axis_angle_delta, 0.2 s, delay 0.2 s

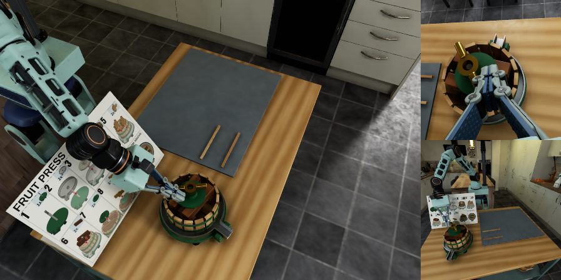R 706 -202 1067, 62 18 -76, 28 -96 0, 0. Base. Camera 948 -499 1867, -25 51 -82, 90 43 0

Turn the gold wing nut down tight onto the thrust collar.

position: -1.2 0.6 -0.1; rotation: -0.02 0.87 0.50 0.2
base: 0.0 0.0 0.0
